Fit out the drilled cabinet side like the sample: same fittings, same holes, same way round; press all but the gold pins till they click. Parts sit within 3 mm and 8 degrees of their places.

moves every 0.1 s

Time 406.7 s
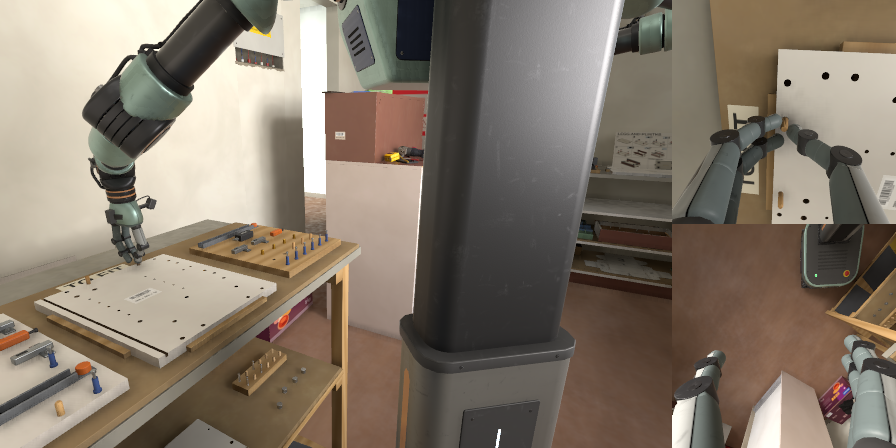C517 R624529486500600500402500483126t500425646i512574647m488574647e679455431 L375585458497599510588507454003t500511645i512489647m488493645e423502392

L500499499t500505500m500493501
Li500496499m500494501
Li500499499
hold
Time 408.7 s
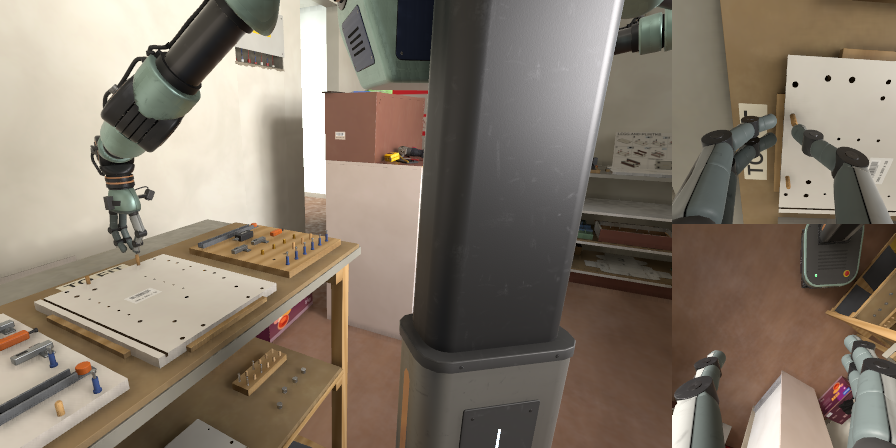C517 R624529486500600500402500483126t500425646i512574647m488574647e679455431 L373579462500600500589500454016t500517645i512484646m488485646e423500403

L497502503
L499503499
L501504498
L502505498
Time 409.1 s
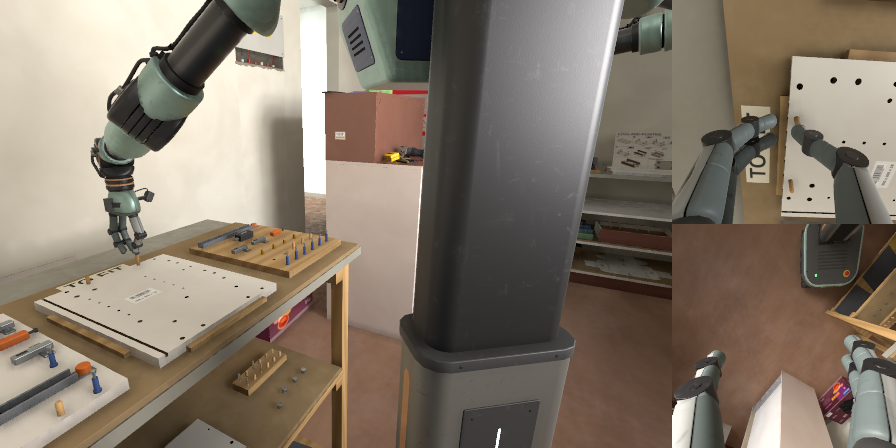C517 R623529486500600500402500483126t500425646i512574647m488574647e679455431 L372581462500600500589500454015t500516645i512484646m488485646e424500405

L502508497
L502512497
L502515497t500502501
L502517496
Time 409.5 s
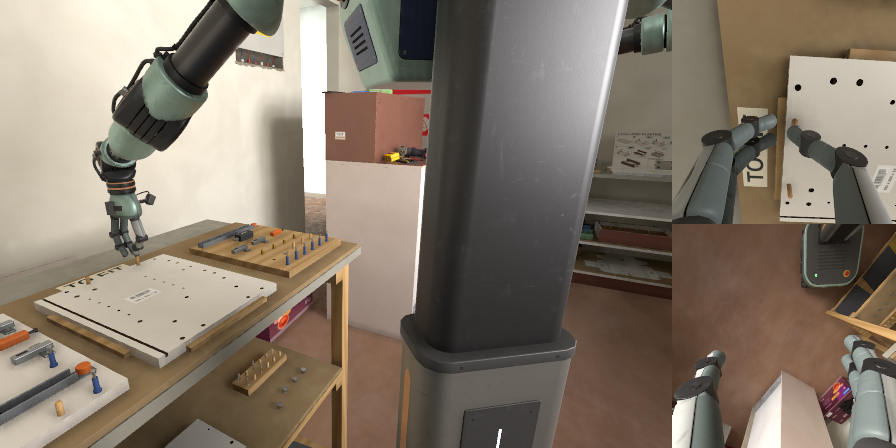C517 R624529486500600500402500483126t500425646i512574647m488574647e679455431 L373582462500600500589500454010t500511642i512484646m488485646e424501407

L503516495t500507504
L503515495t500509505
Lt500512506
Lt500513506
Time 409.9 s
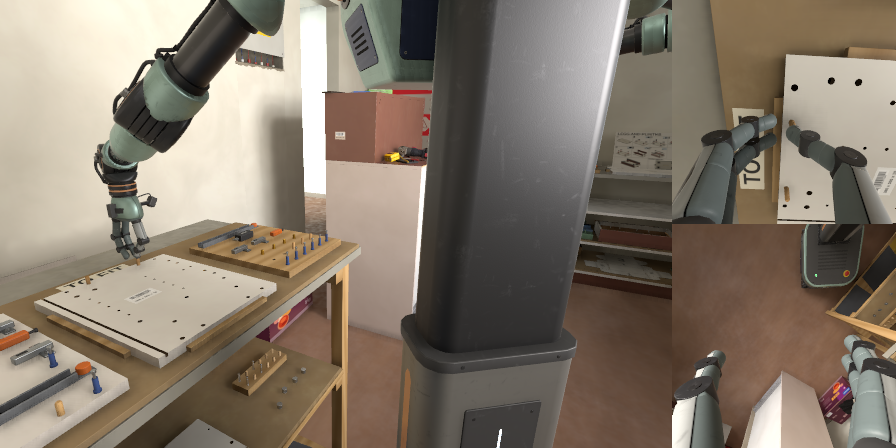C517 R624529486500600500402500483126t500425646i512574647m488574647e679455431 L374584461500600500589500454010t500511642i512484646m488485646e425501406

Lt500514506
Lt500514506
Lt500515506
L501508496t500523505i500493500m500492500
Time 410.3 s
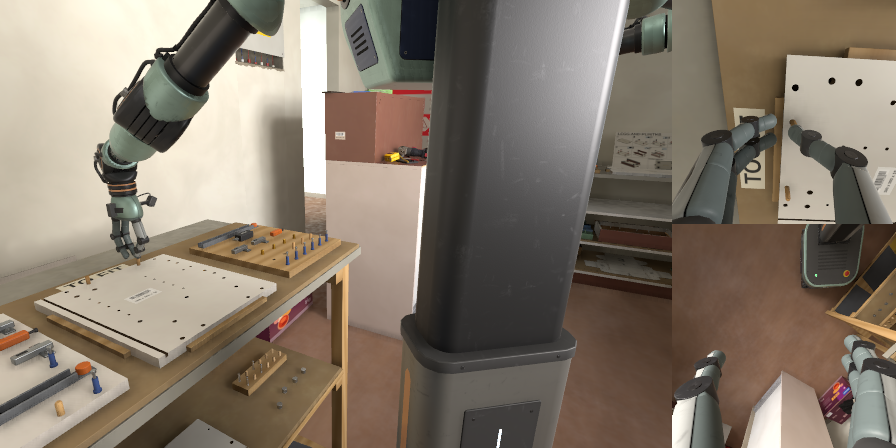C517 R624529486500600500402500483126t500425646i512574647m488574647e679455431 L373583462500600500589500454013t500514644i512484646m488484646e425501406

L501498497t500532504i500487500m500486500
L506490501t500533502
L513483511t500507499
L526486519501500501500t500492498m500497500
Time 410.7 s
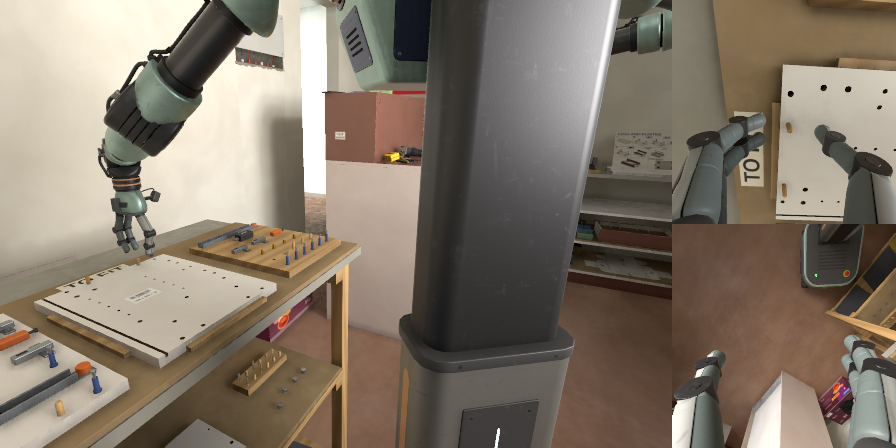C517 R623529486500600500402500483126t500425646i512574647m488574647e678455431 L377580464500600500589500454053t500541647i512472646m488471646e424502403

L537492529t500487498
L541496535500500501500
L542499537500500501500
L543500538501500501500
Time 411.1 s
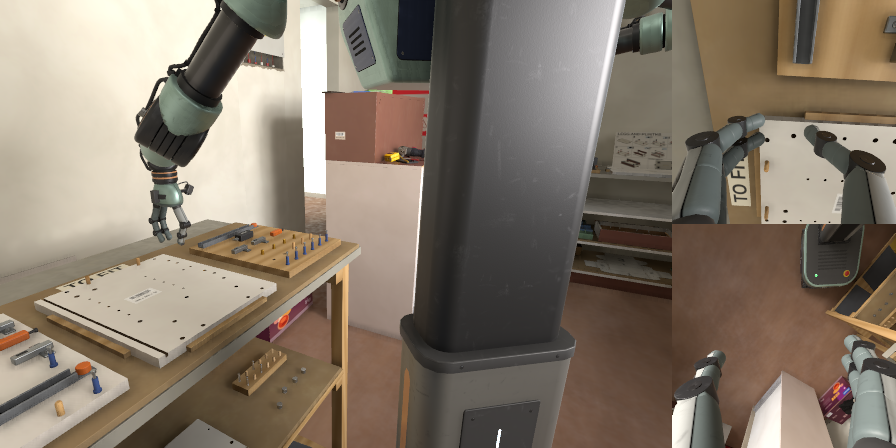C517 R624529486500600500402500483126t500425646i512574647m488574647e679455431 L394579479498600501589502454043t500531645i512471646m488471646e431507408

L542500537501500501500
L543499537501500501500
L542498536
L542499536501500501500
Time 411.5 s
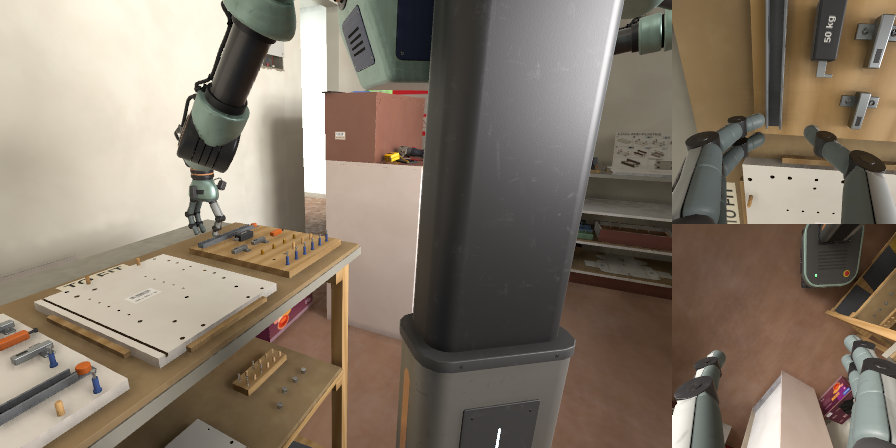C517 R623529486500600500402500483126t500425646i512574647m488574647e679455431 L409579492497600502589503454043t500531645i512471646m488471646e443512418

L542500536
L539500534500500501500
L532501528500500501500
L525503522
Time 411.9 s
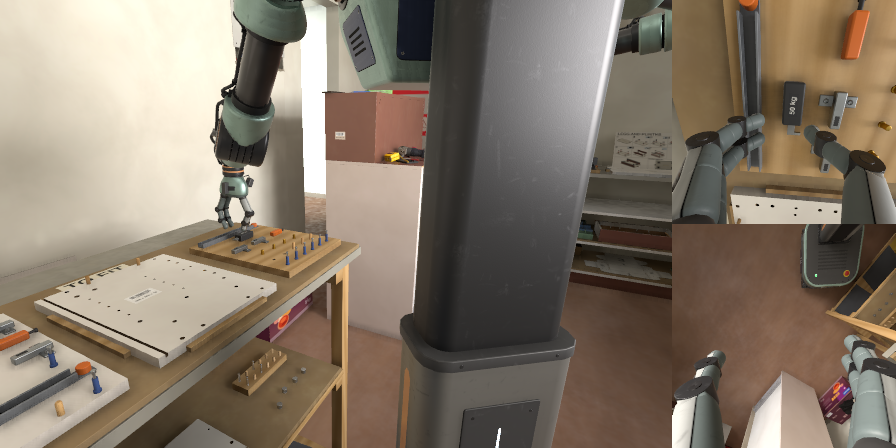C517 R624529486500600500402500483126t500425646i512574647m488574647e679455431 L426579507496600502589505454043t500531645i512471646m488471646e454512431

L517505513
L509505506
L503503501501500500500
hold
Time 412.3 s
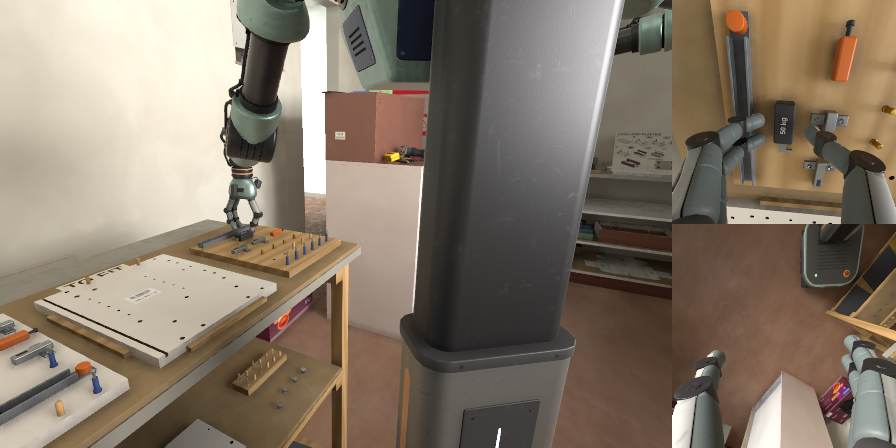C517 R624529486500600500402500483126t500425646i512574647m488574647e679455431 L431581511496600502589505454043t500531645i512471646m488471646e458511434

hold
L499499499
L499501499t500496500i500505500m500504500
L499505500
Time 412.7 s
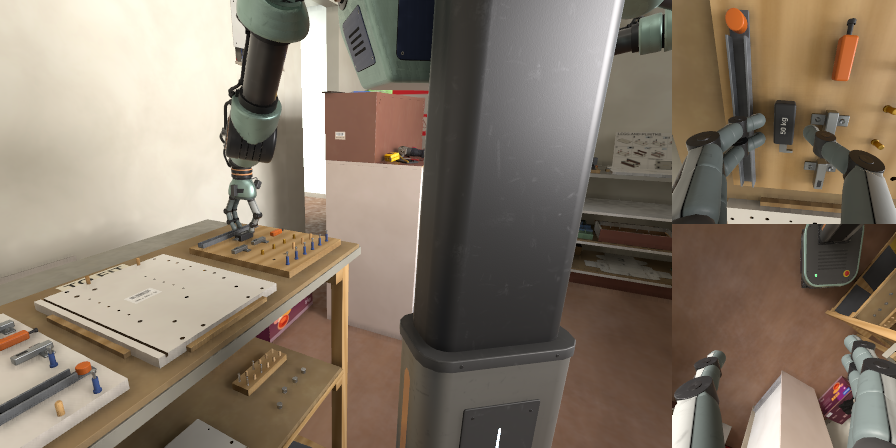C517 R624529486500600500402500483126t500425646i512574647m488574647e679455431 L430582511496600503589505454039t500529645i512473646m488473646e458511434

L499508499t500496500m500504500
L499509499t500496500i500505500m500504500
L499507499t500496500i500505500m500504500
L499504499t500496500m500504500
